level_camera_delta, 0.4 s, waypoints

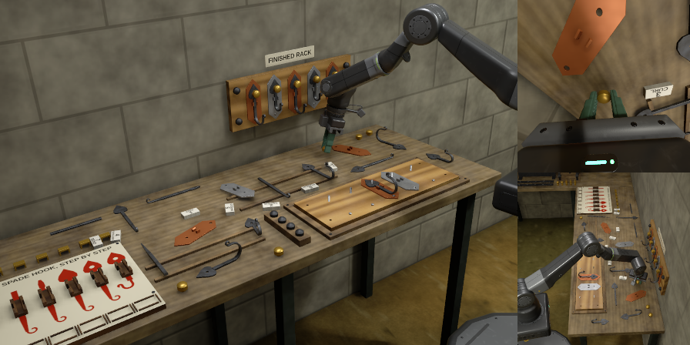R 196 741 1722, -24 97 -4, 15 0 -99, 24. Base. Camera 1572, -2 43 90, 100 5 0

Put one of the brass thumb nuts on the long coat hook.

R534414462502464496490 B500500500
